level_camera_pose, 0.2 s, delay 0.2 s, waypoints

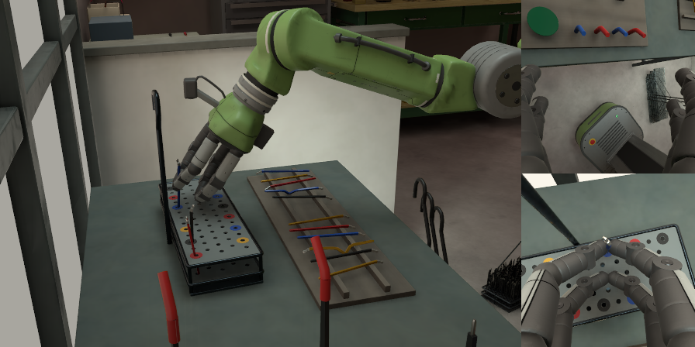R -109 319 762, -59 81 -3, -8 -3 100, 0, tips 18 -7 147, 18 8 147, -18 6 146, -18 -7 146. L 366 254 308, -49 81 33, -7 -41 91, 126, tips 18 74 147, 18 -74 147, -18 -74 147, -18 74 147. Base. Camera 394, -1 37 93, 100 3 0
R473580441441581497492497600000t500500500i500500500m500500500r500500500 L591563327451581533493459591126t500500500i500500500m500500500r500500500 B500500500

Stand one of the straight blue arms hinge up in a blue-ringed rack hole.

R473582440458591499491497600001t500504498i500494497m500497499r500504499 B500501500
